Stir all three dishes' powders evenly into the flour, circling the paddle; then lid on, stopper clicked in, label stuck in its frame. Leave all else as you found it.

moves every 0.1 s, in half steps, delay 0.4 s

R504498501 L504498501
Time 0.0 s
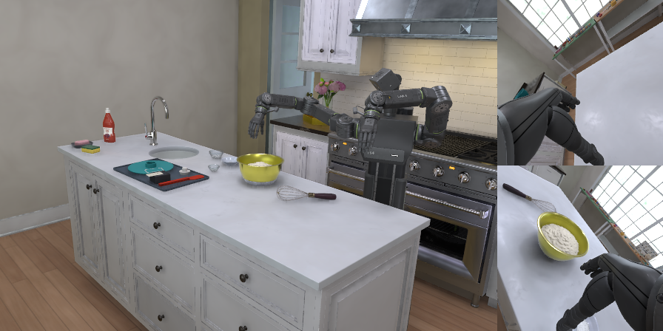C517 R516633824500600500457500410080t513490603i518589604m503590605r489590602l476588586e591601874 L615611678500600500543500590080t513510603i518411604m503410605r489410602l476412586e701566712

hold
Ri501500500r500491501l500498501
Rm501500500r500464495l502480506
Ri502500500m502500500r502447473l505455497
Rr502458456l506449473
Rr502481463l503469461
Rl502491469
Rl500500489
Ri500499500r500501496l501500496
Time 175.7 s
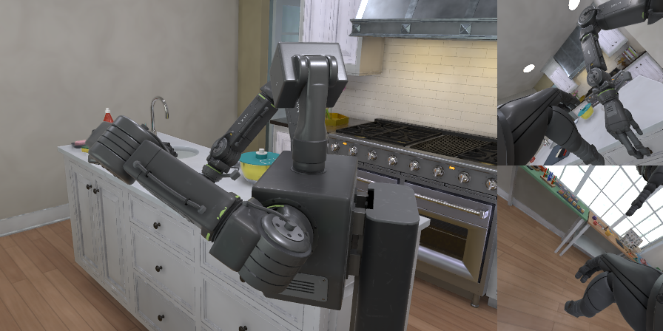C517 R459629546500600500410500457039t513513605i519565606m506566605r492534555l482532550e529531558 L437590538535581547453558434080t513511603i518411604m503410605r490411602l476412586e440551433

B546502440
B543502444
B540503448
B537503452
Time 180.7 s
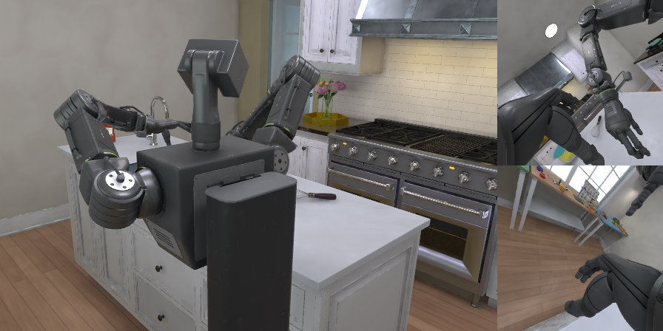C517 R465629601500600500400500508039t513513605i519565606m506566605r492534555l482532550e532531577 L442590604554581523426558467080t513511603i518411604m503410605r490411602l476412586e390551518

B540492502
B543491502
B546490503
B548490503
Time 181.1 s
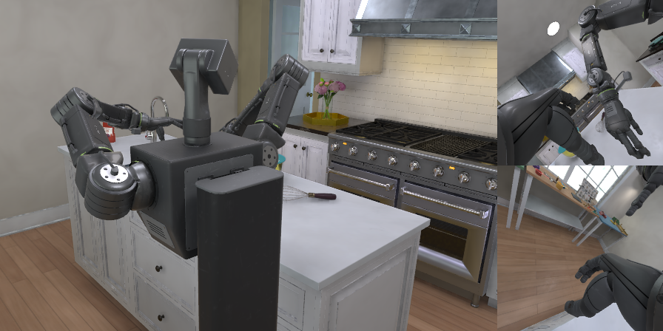C517 R458629613500600500400500507039t513513605i519565606m506566605r492534555l482532550e525531588 L435590616553581523426558466080t513511603i518411604m503410605r490411602l476412586e384551529

B550490503
B553490503
B555489503
B556488503
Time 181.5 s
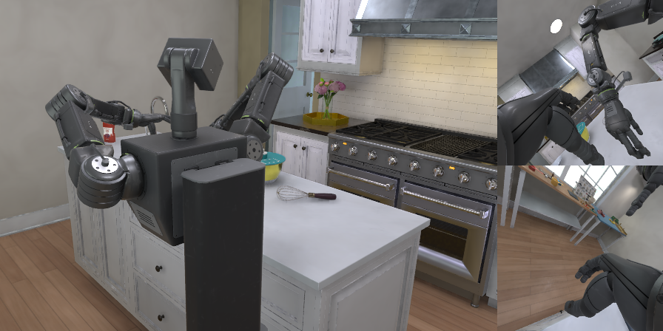C517 R448629629500600500400500506039t513513605i519565606m506566605r492534555l482532550e515531605 L425590632553581524426558466080t513511603i518411604m503410605r490411602l476412586e374551544

B557488503
B558488503
B559488503
B559488503
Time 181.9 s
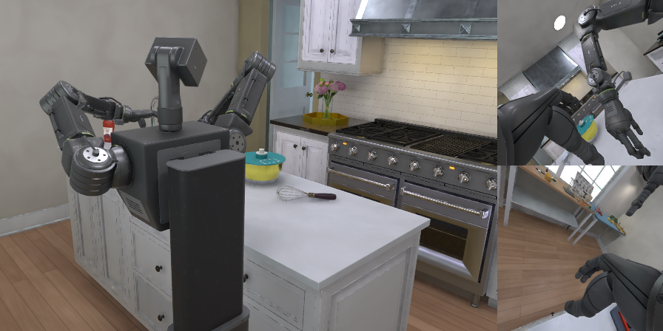C517 R435629648500600500400500505039t513513605i519565606m506566605r492534555l482532550e502531625 L412590651553581524427558465080t513511603i518411604m503410605r490411602l476412586e362551563

B559489503
B559489504
B558488504
B557488503
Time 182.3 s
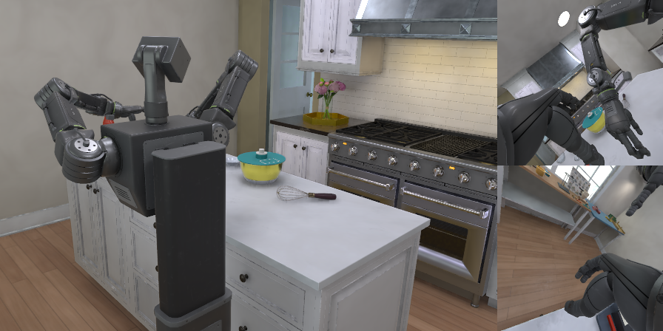C517 R421629671500600500400500505039t513513605i519565606m506566605r492534555l482532550e488531648 L398590673553581524427558464080t513511603i518411604m503410605r490411602l476412586e349551585

B556489503
B555489503
B553489503
B551489503
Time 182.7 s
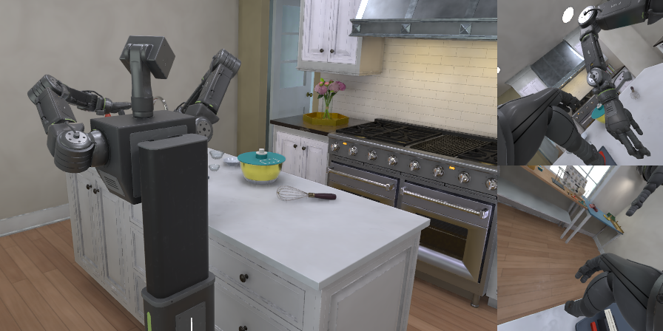C517 R406629692500600500400500503039t513513605i519565606m506566605r492534555l482532550e474531671 L383590695553581525427558464080t513511603i518411604m503410605r490411602l476412586e335551606

B549490502
B546491502
B543492502
B540492503
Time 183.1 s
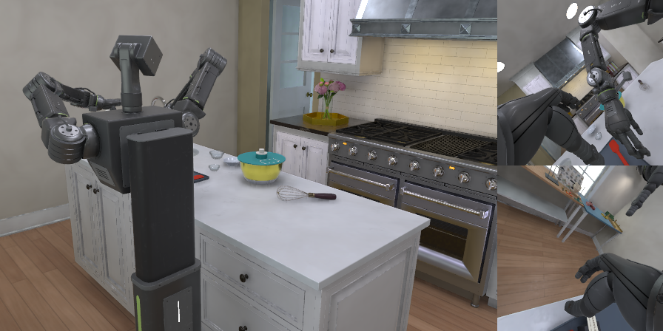C517 R392629713500600500400500503039t513513605i519565606m506566605r492534555l482532550e460531692 L369590715552581526428558463080t513511603i518411604m503410605r490411602l476412586e322551626

B537492502
B534493502
B531494502
B527495502
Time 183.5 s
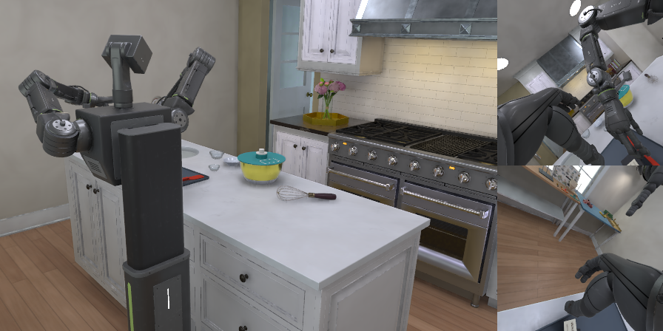C517 R380629730500600500400500502039t513513605i519565606m506566605r492534555l482532550e449531709 L357590733552581526428558462080t513511603i518411604m503410605r490411602l476412586e310551642

B522495501
B518496501
B515497501
B511498500
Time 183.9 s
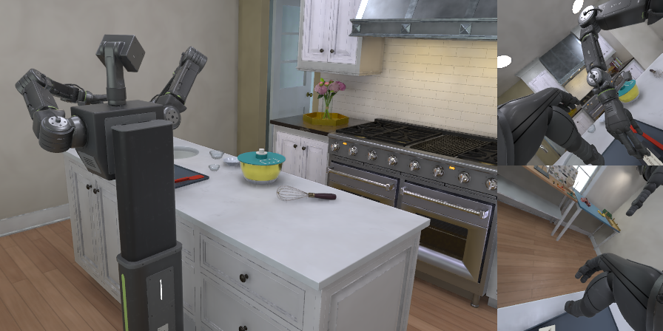C517 R371629743500600500400500501039t513513605i519565606m506566605r492534555l482532550e440531722 L348590745552581526428558462080t513511603i518411604m503410605r490411602l476412586e302551655

B506499500
hold
hold
hold
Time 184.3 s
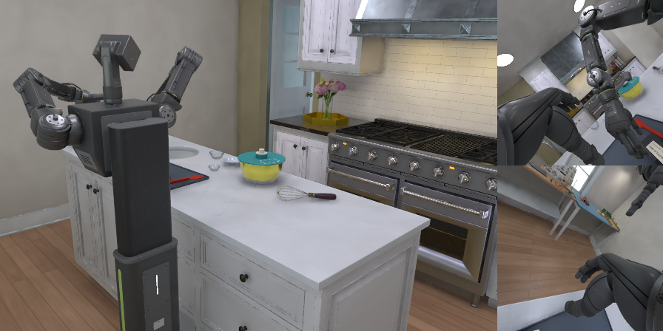C517 R366629750500600500400500501039t513513605i519565606m506566605r492534555l482532550e435531730 L343590752552581526428558462080t513511603i518411604m503410605r490411602l476412586e297551662

hold
hold
hold
hold
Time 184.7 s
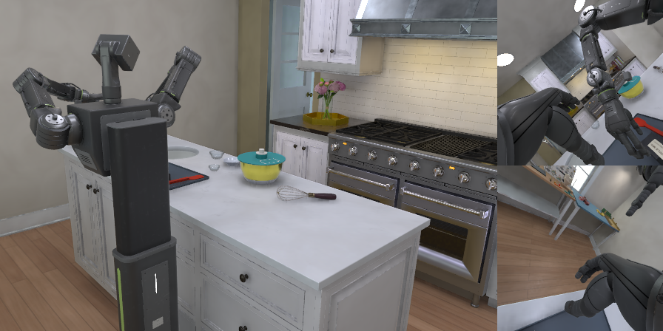C517 R365629752500600500400500501039t513513605i519565606m506566605r492534555l482532550e434531731 L342590753552581526428558462080t513511603i518411604m503410605r490411602l476412586e296551663

hold
hold
hold
hold
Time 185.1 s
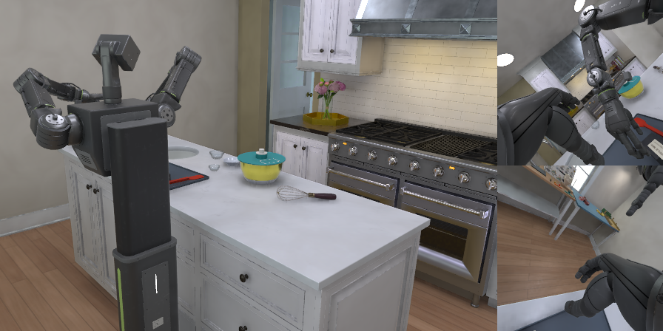C517 R365629751500600500400500501039t513513605i519565606m506566605r492534555l482532550e434531731 L342590753552581526428558462080t513511603i518411604m503410605r490411602l476412586e296551663

hold
hold
hold
hold
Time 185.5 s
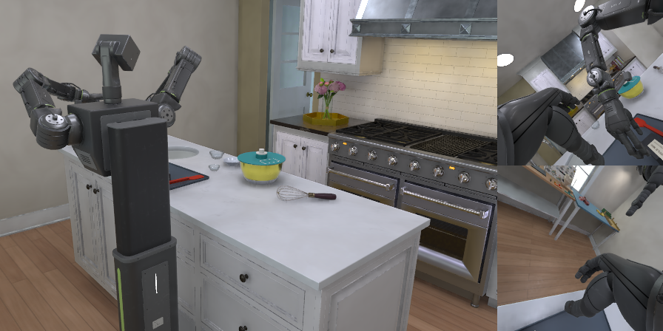C517 R365629751500600500400500501039t513513605i519565606m506566605r492534555l482532550e434531731 L342590753552581526428558462080t513511603i518411604m503410605r490411602l476412586e296551663

hold
hold
hold
hold
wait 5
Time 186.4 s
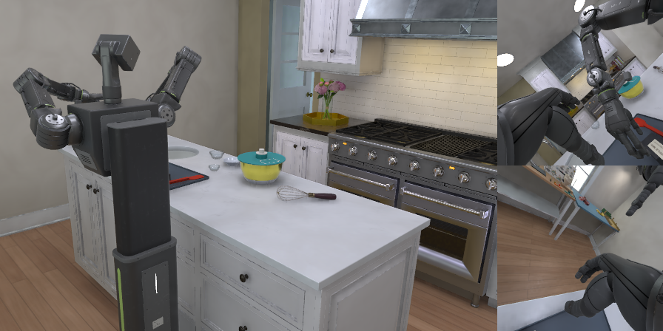C517 R365629751500600500400500501039t513513605i519565606m506566605r492534555l482532550e434531731 L342590753552581526428558462080t513511603i518411604m503410605r490411602l476412586e296551663

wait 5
Ri500501500
Rt500497500i500505500m499494498
Rt500489501i497513501m498480487
Rt500481500i496519500m499473470
Rt500481498i495518498m501479465
Rt500487497i496510497m501493476
Rt500494498m501498490
Rm500499495
Rm500499496
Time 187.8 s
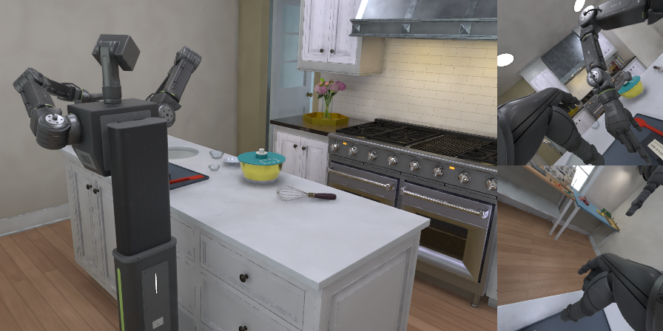C517 R365629751500600500400500501050t512498605i516582606m504541583r492534555l482532550e434531731 L342590753552581526428558462080t513511603i518411604m503410605r490411602l476412586e296551663

R501500496500498498500t500508501i499497500m500500497
R503506494503492494500t500514501i499491500
R505516495506486489500t500516501i500490500
R507526493506478483500t500514500i500493499
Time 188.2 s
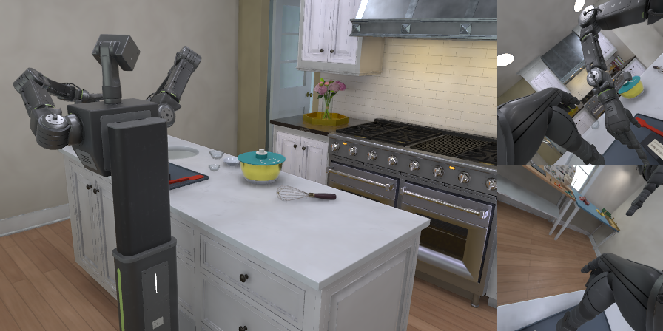C517 R365629751500600500400500501058t513490603i513585605m505536565r492534555l482532550e434531731 L342590753552581526428558462080t513511603i518411604m503410605r490411602l476412586e296551663

R509532491509474477500t500514500i500492499
R510536489509470475500t500507500i500489500
R512538489510470473500t500504500i500489500e430498513
R512540487510470471500t500502500i500495500e443510519
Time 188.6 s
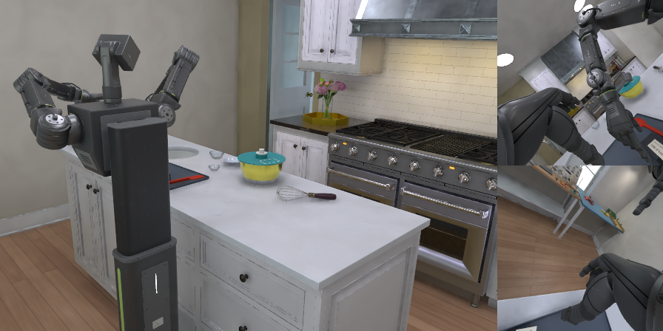C517 R366630751503600502400503497041t513502604i512576606m505536563r492534555l482532550e431530732 L342590753552581526428558462080t513511603i518411604m503410605r490411602l476412586e296551663

R514542488510472469500t500502500i500497500e457520522
R516544488510472469500t500499500i500499500e464528527
R515546490512474469500t500503500i500494499m500500499e464534529
R515548490512474467500t500502500i500499500m500501500e463538531
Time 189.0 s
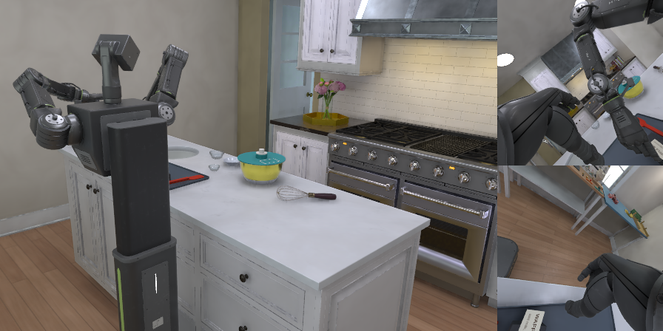C517 R368637750517598509404518480024t513514604i513564605m505536563r492534555l482532550e420529733 L342590753552581526428558462080t513511603i518411604m503410605r490411602l476412586e296551663

R513550490512476467500t500503500i500497500m500501500e463544533
R513548490512478467500t500501500i500502500m500500501e463548533
R513546490512480469500e463550531
R513538492511484475500i500502500e469542524
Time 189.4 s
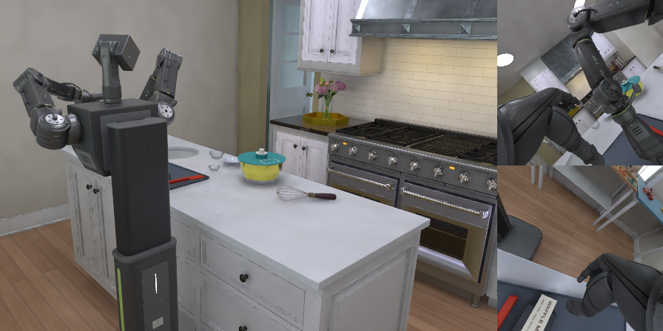C517 R371646749535591520416540464019t513516604i513560605m505536562r492534555l482532550e413533738 L342590753552581526428558462080t513511603i518411604m503410605r490411602l476412586e296551663

R509530493511488481500e475538519
R505516495506492489500e486524512
R503506494e493514507
Re497506504
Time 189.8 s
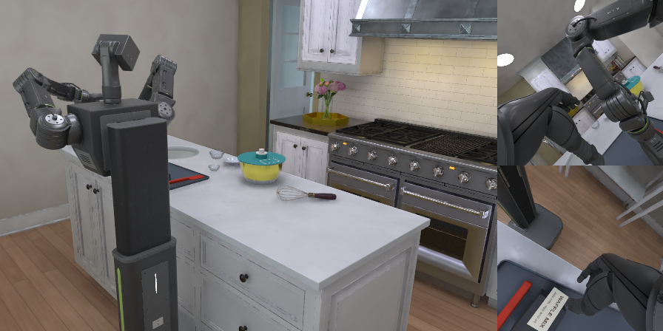C517 R374655748549581532431558457019t513517604i513561605m505537563r492534555l482532550e406540743 L342590753552581526428558462080t513511603i518411604m503410605r490411602l476412586e296551663

hold
hold
hold
hold
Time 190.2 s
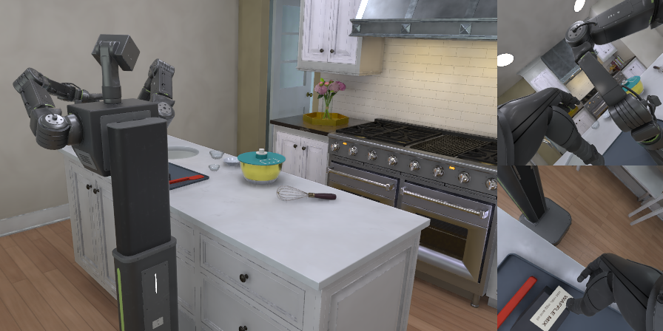C517 R375657748553577537437564456019t513517604i513561605m505537563r492534555l482532550e403545746 L342590753552581526428558462080t513511603i518411604m503410605r490411602l476412586e296551663

R501500496
hold
hold
R501498496
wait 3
R515518506e520526515
R528536516e543552528
R534546521e554564534
R530540518e547558526
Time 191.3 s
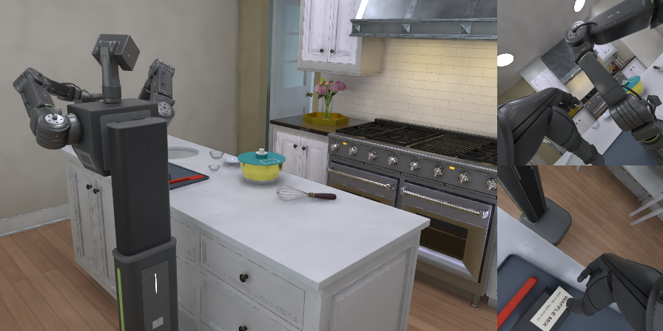C517 R375658748553577537437564456019t513517604i513561605m505537563r492534555l482532550e403545746 L342590753552581526428558462080t513511603i518411604m503410605r490411602l476412586e296551663

R519526509e528538516
R510510501 L499498494
hold
hold
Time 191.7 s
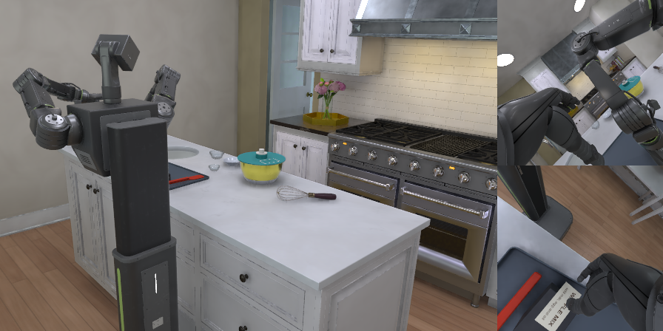C517 R380664751553577536437564456019t513517604i513561605m505537563r492534555l482532550e409552749 L342590753552581526428558462080t513511603i518411604m503410605r490411602l476412586e296551663

hold
Rt500502500i500498500
Rt500505500i500495500
hold
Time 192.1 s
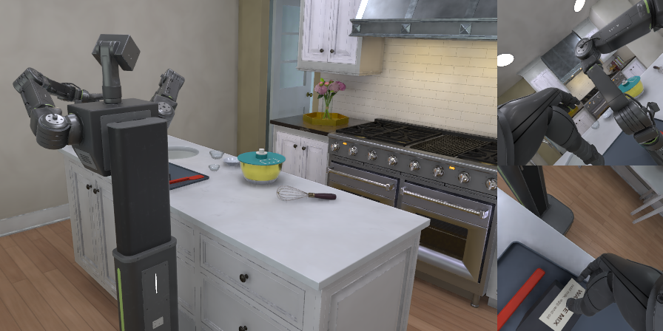C517 R381666752553577537437564456019t513517604i513561605m505537563r492534555l482532550e413556751 L342590753552581526428558462080t513511603i518411604m503410605r490411602l476412586e296551663

Rt500504500i500495500
R499498496t500504500i500495500
Rt500504500i500495500
Rt500504500i500495500
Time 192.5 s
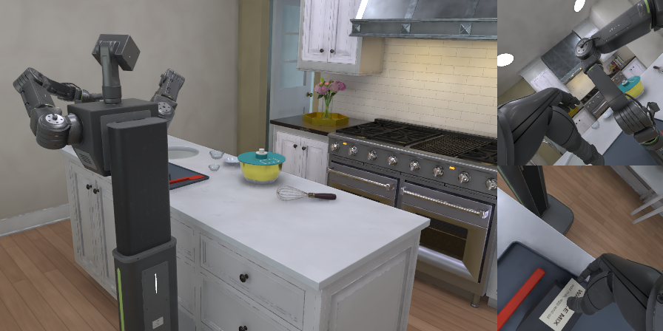C517 R381666752553577537437564456016t513519604i513560605m505537563r492534555l482532550e413556751 L342590753552581526428558462080t513511603i518411604m503410605r490411602l476412586e296551663

Rt500504500i501495500
Rt500504500i501495500
Rt500504500i501495500
Rt500504500i500495500
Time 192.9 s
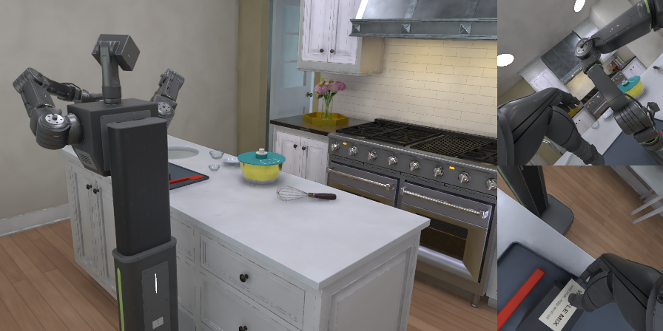C517 R381666752553577537437564456008t513524604i513553605m505537563r492534555l482532550e413556751 L342590753552581526428558462080t513511603i518411604m503410605r490411602l476412586e296551663

Rt499504500i500495500
Rt499504500i500496499
Rt500503499m500500499
Rt501507497i502492497m500500497r500500498l500501498
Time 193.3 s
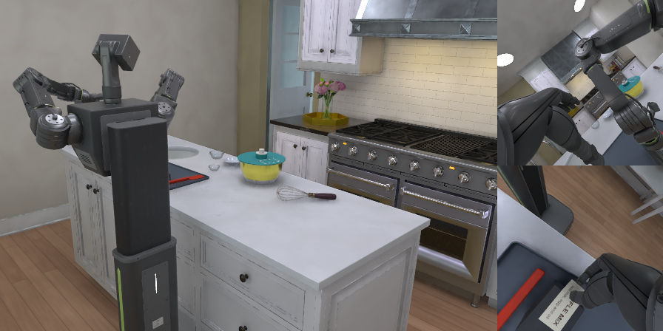C517 R381666752553577537437564456000t513530604i514547606m505537563r492534555l482532550e413556751 L342590753552581526428558462080t513511603i518411604m503410605r490411602l476412586e296551663

Rt501508497i501493497l501500498
Ri501493498m500500497r500500497l501500498
Rm500500497l501500498
Ri501495498r500500498l500500498
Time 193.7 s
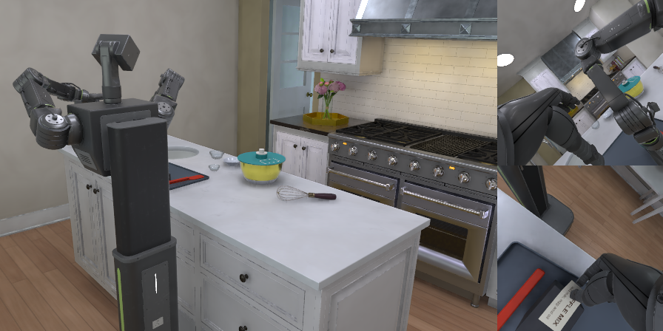C517 R381666752553577537437564456000t513531605i514544605m505537563r492534555l482532550e413556751 L342590753552581526428558462080t513511603i518411604m503410605r490411602l476412586e296551663

R502490498m500500497r500500498l500500498e514504500
R506476501r500500498l500500498e536504499
R508452503t501509497m500500498r500501498e553492493
R512434504t500507498m500501498l500501499e556478485
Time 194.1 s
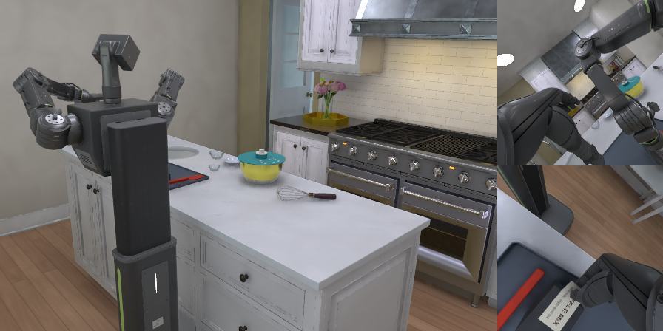C517 R381666752553577537437564456000t513531604i514542605m505537558r492534552l483533547e413556751 L342590753552581526428558462080t513511603i518411604m503410605r490411602l476412586e296551663

R511420506l500501499
R512412504
R508412503r500501499l500501499e540456469
R506416501e530458470
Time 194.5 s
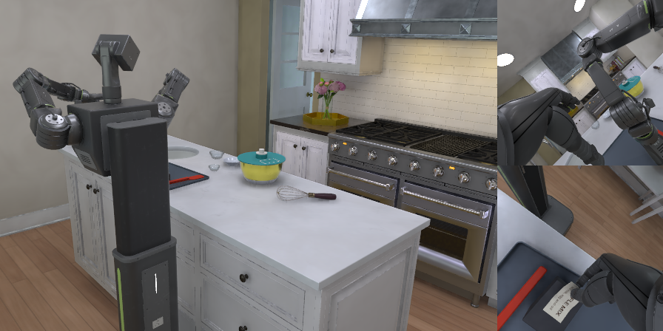C517 R382661753553577537437564456000t513533604i514542605m505537555r492534550l482533545e418556751 L342590753552581526428558462080t513511603i518411604m503410605r490411602l476412586e296551663

R502438498
hold
hold
hold
